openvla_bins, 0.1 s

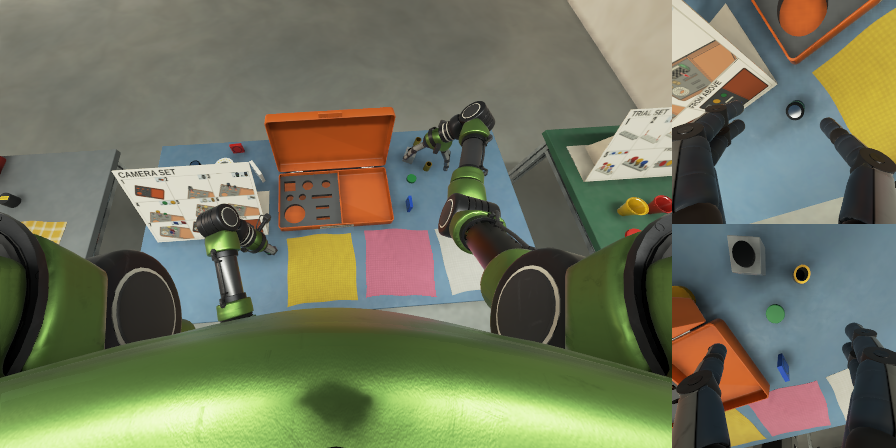R 334 -233 944, 0 37 93, 97 24 -9, 126, tips 0 -75 146, 12 74 147, -12 74 147. L -247 52 847, -8 6 100, 79 61 2, 84, tips 0 50 146, 12 -52 147, -12 -52 147. Base. Head 0 69. Camera 939, 0 -36 -93

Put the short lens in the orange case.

128 128 128 128 128 128 255 128 128 128 128 128 128 128 128 128 127 129 130 123 127 115 158 128 124 128 128 130 128 128 130 128 128 128 128 128 128
